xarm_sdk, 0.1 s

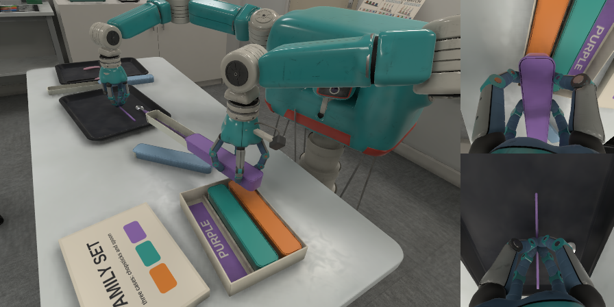R 462 -551 33, 0 0 -100, -63 77 0, 1, tips 0 -6 123, 8 0 123, 0 8 122, -8 0 123. L 466 16 92, -1 0 -100, 71 71 -1, 56, tips 0 34 122, 35 0 122, 0 -35 123, -35 0 122. Base. Camera 825 326 455, -60 -56 -57, -71 70 6
right.set_servo_cartesian([462.1, -550.6, 33.0, -179.8, 0.2, -140.7])
right.set_gripper_position(7)
right.move_thumb(0.0, -6.4, 122.8)
right.move_index(7.6, 0.0, 122.8)
right.move_middle(0.0, 8.0, 122.5)
right.move_ring(-8.1, 0.0, 123.0)
left.set_servo_cartesian([466.5, 16.1, 92.1, -179.5, -0.4, 135.1])
left.set_gripper_position(377)
left.move_thumb(0.0, 34.5, 122.0)
left.move_index(35.0, 0.0, 122.1)
left.move_middle(0.0, -34.9, 122.5)
left.move_ring(-34.8, 0.0, 122.2)
base.move(0.0, 0.0, 0.0)

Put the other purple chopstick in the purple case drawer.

right.set_servo_cartesian([462.3, -550.4, 33.0, -179.8, 0.3, -140.7])
right.set_gripper_position(0)
right.move_thumb(0.0, 4.7, 115.8)
right.move_index(-9.4, 0.0, 111.8)
right.move_middle(0.0, -8.0, 112.5)
right.move_ring(8.9, 0.0, 112.0)
left.set_servo_cartesian([466.4, 16.1, 92.2, -179.4, -0.3, 135.1])
left.set_gripper_position(278)
left.move_thumb(0.0, 9.0, 111.3)
left.move_index(-2.0, 2.0, 104.1)
left.move_middle(1.0, 2.1, 104.5)
left.move_ring(2.2, 2.0, 103.2)
